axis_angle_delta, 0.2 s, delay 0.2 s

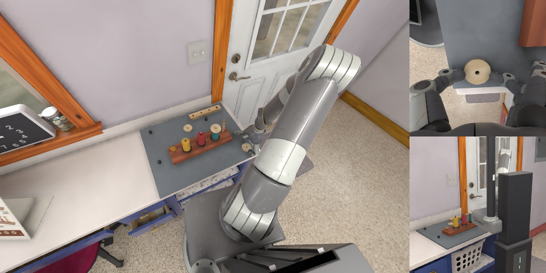R 440 -245 801, 1 12 -99, 100 10 2, 48, tips 0 -38 161, 30 115 165, 0 34 161, -30 110 169. Base. Head -15 56. Camera 9 138 1662, 55 -14 -82, -25 -97 0

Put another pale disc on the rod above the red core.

position: 0.1 0.1 1.5; gripper: 3.3; thumb: 0.0 0.6 -0.2; index: 0.0 -1.1 0.7; middle: 0.0 -1.0 -0.4; ring: 0.0 -0.4 0.3
base: 0.0 0.0 0.0
head: 0.1 0.0
